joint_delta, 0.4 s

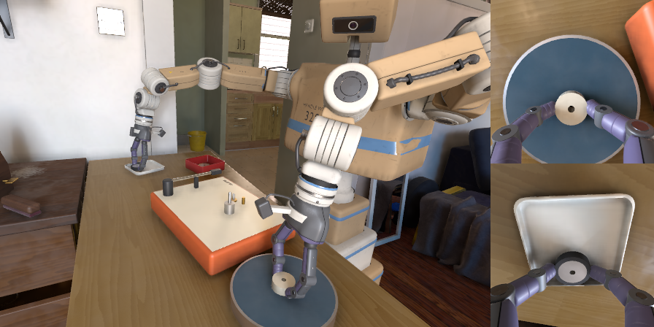R joints 103 32 -126 42 -61 26 12, 563 -451 20, 21 2 -98, -10 99 0, 37, tips 0 -27 145, 0 27 146. L joints 114 27 -127 83 -55 14 -139, 520 268 38, 20 -6 -98, -29 -96 0, 29, tips 0 22 145, 0 -24 146. Torso joints 399. Base. Camera 794 511 356, -57 -76 -32, -81 58 5

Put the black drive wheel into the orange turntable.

R514502501507488500499485t500512497i500482495 L499499500500500499500485t500487496i500520493 B500500500
